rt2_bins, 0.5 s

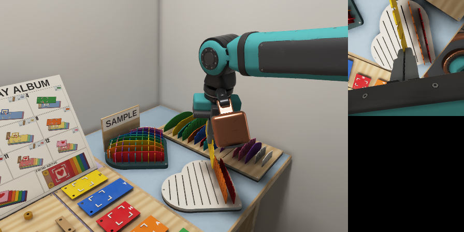R 476 320 135, 7 0 -100, -4 -100 0, 1. Base. Camera -108 450 482, 90 -4 -44, -3 -100 3

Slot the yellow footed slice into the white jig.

0 107 121 78 127 128 139 255 128 128 128
